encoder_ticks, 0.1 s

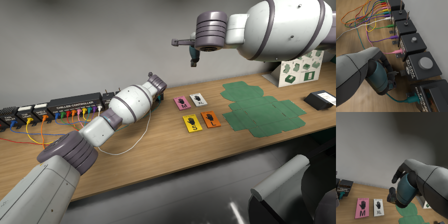R joints 138 74 -114 130 -141 86 -88, 662 -415 368, 29 -19 -94, 78 -52 35, 6, tips 24 39 133, 27 77 136, 9 54 93. L joints 82 -4 -75 64 32 -94 157, 809 -213 33, 35 -39 -85, -11 -92 37, 0, tips 25 -44 133, 27 -72 136, 9 -56 78. Torso joints 492. Base. Head -27 47. Camera 179 -36 657, 61 -31 -73, -45 -89 0
3618,2893,749,3523,441,3028,1042,6,24,39,133,27,77,136,9,54,93,2980,2005,1196,2772,2407,973,3832,0,25,-44,133,27,-72,136,9,-56,78,492,0,0,2048,1741,2583

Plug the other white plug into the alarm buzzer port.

3618,2894,749,3522,441,3028,1042,6,24,39,133,26,78,135,9,54,93,2984,1999,1199,2756,2407,980,3824,0,25,-49,131,27,-67,133,9,-56,78,492,0,0,2048,1742,2583
